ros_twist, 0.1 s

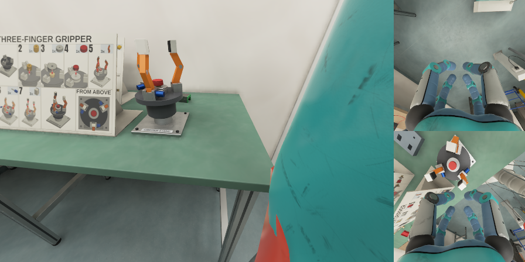R 449 -291 332, 6 4 -100, -50 87 0, 30, tips 0 -21 123, 21 0 123, 0 22 123, -22 0 123. L 449 395 240, -1 4 -100, -73 -68 -2, 23, tips 0 18 123, 18 0 123, 0 -18 123, -18 0 123. Base. Head -53 33. Camera 130 -71 238, 50 -67 -55, -80 -60 0

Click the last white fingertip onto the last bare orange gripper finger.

finished: true
